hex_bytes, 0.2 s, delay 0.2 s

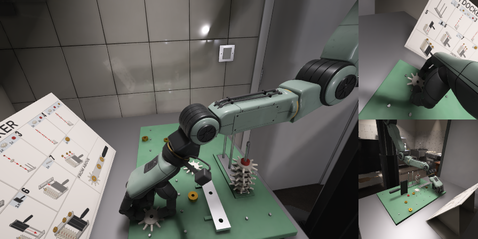R -84 399 257, 1 99 -10, -100 0 -9, 16, tips 23 31 129, 23 79 131, 8 52 82, -13 49 73. Base. Camera 422, -2 46 89, 100 4 0

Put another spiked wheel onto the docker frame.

80A7FF79D800800800FD08008008008008008008007FF7EF8008027F4800800800
